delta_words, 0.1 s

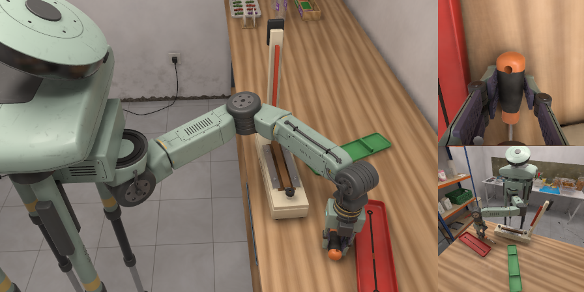R 290 869 560, 0 100 0, -98 0 18, 32. Base. Camera 889, -1 68 73, 100 1 0

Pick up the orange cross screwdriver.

R up 12 tipaway 0 close 8 B500500500
